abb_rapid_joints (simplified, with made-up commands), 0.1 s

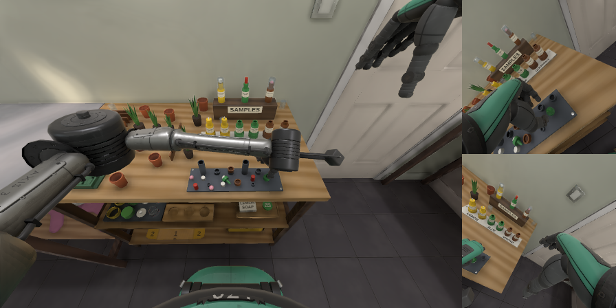R joints 89 70 -41 121 -98 103 -136, 425 -275 349, 0 -1 -100, 100 0 0, 96, tips 15 -12 123, 21 106 124, 4 106 125, -13 107 122, -28 104 102. L joints 85 9 -92 106 41 -90 90, 417 -121 71, 0 0 -100, -99 12 0, 20, tips 15 -23 124, 15 -71 125, 7 -44 74, -10 -40 66, -21 -39 60. Torso joints 253. Base. Head 0 42. Camera 133 0 463, 66 0 -75, 0 -100 0
T_ROB_R: MoveAbsJ [89.5,70.4,-40.8,121.3,-98.4,103.1,-136.4], v10, fine, tool0;
T_ROB_R: g_MoveTo 96.0;
T_ROB_R: Set_thumb [14.9,-12.0,123.1];
T_ROB_R: Set_index [21.1,105.6,124.2];
T_ROB_R: Set_middle [3.9,106.3,125.3];
T_ROB_R: Set_ring [-12.5,106.7,121.6];
T_ROB_R: Set_little [-28.1,104.4,102.2];
T_ROB_L: MoveAbsJ [85.0,8.6,-91.6,106.2,40.9,-90.5,90.4], v10, fine, tool0;
T_ROB_L: g_MoveTo 19.8;
T_ROB_L: Set_thumb [14.8,-22.6,124.3];
T_ROB_L: Set_index [14.8,-71.3,125.0];
T_ROB_L: Set_middle [6.6,-43.5,74.5];
T_ROB_L: Set_ring [-9.8,-40.0,66.3];
T_ROB_L: Set_little [-21.3,-38.9,60.0];
Set_torso [253.0];
Set_base [0.0,0.0,0.0];
Set_head [0.0,42.0];

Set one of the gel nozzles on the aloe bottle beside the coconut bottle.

T_ROB_R: MoveAbsJ [89.4,70.5,-40.8,121.3,-98.4,103.0,-136.4], v10, fine, tool0;
T_ROB_L: MoveAbsJ [85.0,8.6,-91.6,106.1,40.9,-90.4,90.3], v10, fine, tool0;
T_ROB_L: g_MoveTo 20.0;
T_ROB_L: Set_thumb [15.2,-23.1,124.3];
T_ROB_L: Set_index [14.6,-71.0,124.8];
T_ROB_L: Set_middle [6.5,-43.5,74.9];
T_ROB_L: Set_ring [-10.1,-40.1,66.7];
T_ROB_L: Set_little [-21.3,-38.9,60.3];
